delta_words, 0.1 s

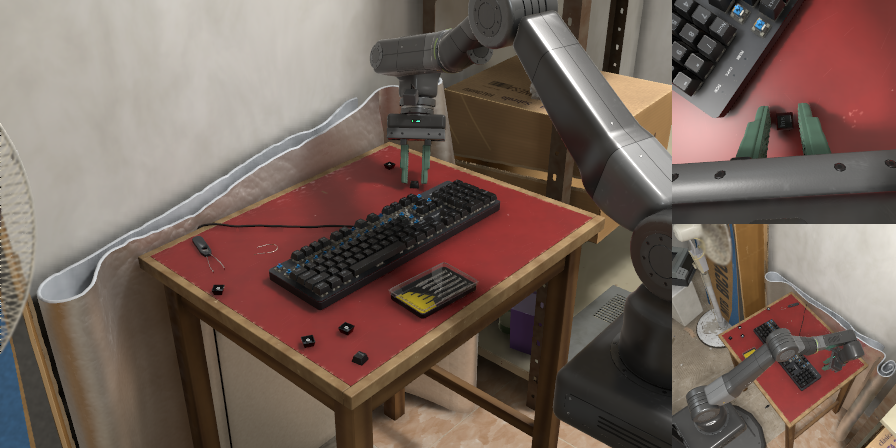R 120 689 1387, -8 88 -48, -99 -1 16, 27. Base. Camera 710, -2 49 87, 100 5 0

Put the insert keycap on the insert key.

R tipaway 0 close 14 B500500500
